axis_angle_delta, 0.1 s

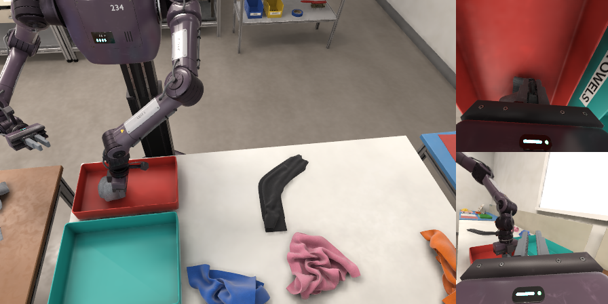R 351 -278 1093, 64 75 18, 71 -66 26, 15. L 418 -70 862, 9 -14 -99, 100 1 9, 14. Base. Camera 1037 232 1873, -60 10 -79, 13 99 3

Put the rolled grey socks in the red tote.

right position: 0.0 0.0 0.0; rotation: 0.74 -0.67 -0.05 0.1
left position: 0.4 0.0 -0.1; rotation: 0.17 -0.94 0.31 1.6; gripper: 0.9
base: 0.0 0.0 0.0
